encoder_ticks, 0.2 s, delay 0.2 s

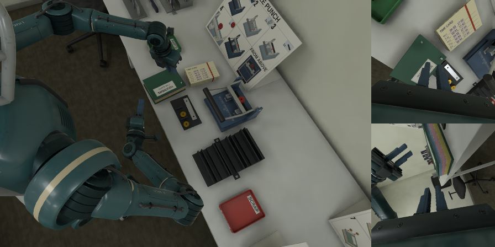R joints 28 40 -95 107 103 51 31, 379 -30 869, 83 56 -8, -11 3 -99, 12. L joints 76 5 -89 62 77 -69 -116, 557 -44 919, 14 -20 -97, 9 -97 21, 16. Torso joints 465. Base. Camera 113 -405 1745, 33 19 -93, 61 -79 5
2369,2503,963,3261,3224,2628,2401,12,2908,2106,1033,2753,2920,1266,728,16,465,0,0,2048

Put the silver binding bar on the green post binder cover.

2373,2511,969,3284,3240,2624,2381,12,2866,2129,1102,2753,2962,1221,1106,29,465,0,0,2048
